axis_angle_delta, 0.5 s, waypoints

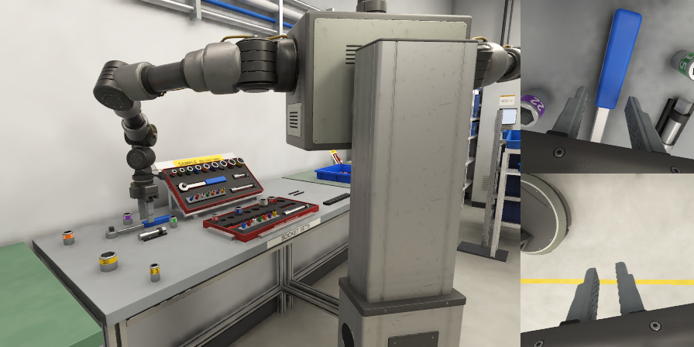R 395 -416 1062, 0 0 -100, 79 -61 0, 21. L 429 600 914, 0 0 -100, -79 -61 0, 44. Base. Camera -654 363 1255, 97 -15 -18, -15 -99 -2

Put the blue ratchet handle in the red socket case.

right position: 0.0 0.0 0.0; rotation: -0.70 -0.10 0.71 0.6
left position: 0.0 0.1 -1.1; rotation: 0.79 -0.55 0.26 0.2; gripper: 4.3
base: 0.0 0.0 0.0
